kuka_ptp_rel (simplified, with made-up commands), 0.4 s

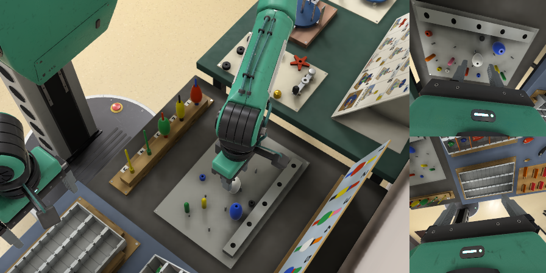R joints 113 69 -88 119 -71 106 -127, 452 -344 1063, 0 0 -100, 0 -100 0, 110. L joints 88 16 -95 87 89 -85 71, 600 -3 840, -1 0 -100, 0 -100 0, 49. Torso joints 541. Base. Camera 858 -423 1797, -33 41 -85, 79 61 -2

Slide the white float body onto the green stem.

L: PTP_REL {A1 -2.25, A2 -0.08, A3 -0.93, A4 -0.35, A5 -2.31, A6 1.99, A7 0.02}
